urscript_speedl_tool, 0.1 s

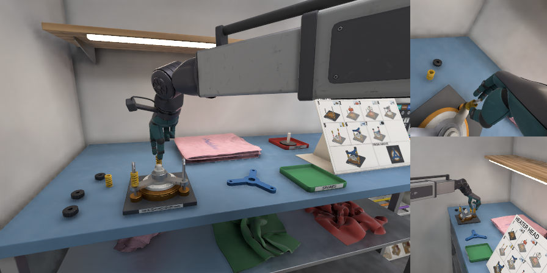R -131 196 527, 0 100 -1, -40 1 92, 23, tips 15 28 122, 24 68 123, 6 65 124, -8 29 65, -18 31 57. Base. Camera 291, 1 26 96, 100 -2 0

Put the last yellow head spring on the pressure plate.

speedl(in_tool([0.007, 0.000, -0.137, 0.00, 0.00, 0.00]), a=5)
rq_move(154)
set_thumb([0.000, 0.000, 0.000])
set_index([0.000, 0.000, 0.000])
set_middle([0.000, -0.004, -0.010])
set_ring([0.000, 0.000, 0.000])
set_little([-0.002, 0.000, 0.037])
set_base([0.000, 0.000, 0.00])
